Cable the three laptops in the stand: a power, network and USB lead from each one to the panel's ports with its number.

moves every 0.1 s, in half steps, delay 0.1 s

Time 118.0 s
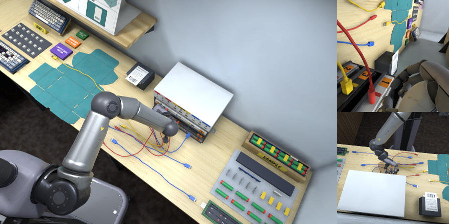C563 R507743374537571560414501552008t515525590i515554592m505536562r492534555e460659333

hold
R495494497
hold
hold
hold
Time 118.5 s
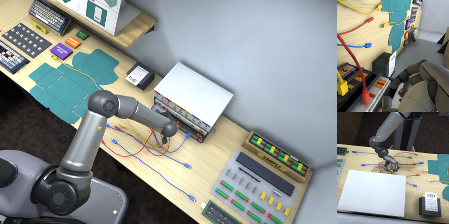C563 R506741373537571560414501551008t515525590i515554592m505536562r492534555e458656333

R498498499t500500501i499501501
Rt500494507i498508508
Rt499482513i497521513
Rt500471513i498529511
Rt499471506i500525504
Rt498480500i501515499
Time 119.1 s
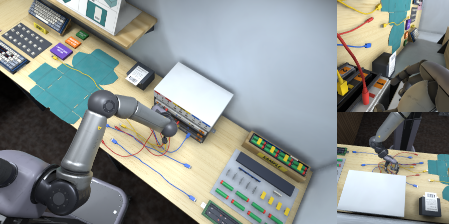C563 R506741373537571560414501551033t514509603i512574605m505536562r492534555e458656333

hold
Rt499496499
hold
hold
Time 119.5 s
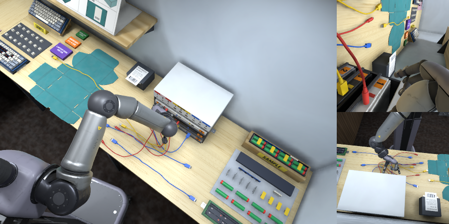C563 R506741373537571560414501551059t513490603i513588604m505536562r492534555e458656333

R505506487499508502500t500513501i500492501
R512512474496518503500t500517501i500488501
R520522459495530504500i500489501e502504501
R526526448495538504500t500512500i500487500
R530528441493542505500t500514500i500487500
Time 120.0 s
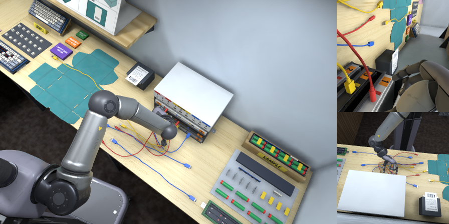C563 R508742370539572557417500556043t513502604i513579605m505536562r492534555e459657333

R532528438493544505500t500514500i500488500
R535528437494546506500i500488500
R535528437494546506500t501510499i501489499r500500499
R535528437494546506500t500498500i500498500r499500500
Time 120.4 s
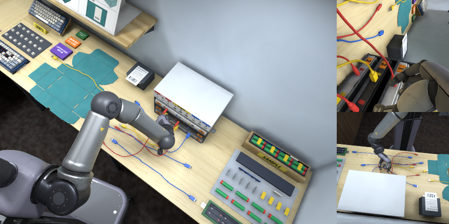C563 R514748359550576542436500577020t513518604i513564605m505536562r492534555e461657332

R535526435494546506500t500504499i500493499
R535526435496546507500t502521493i503478492m501500498r500500498
R535526435497546510500t500506499i500493499m501500500r501500500
R535528437497544510500t500495501i499506501
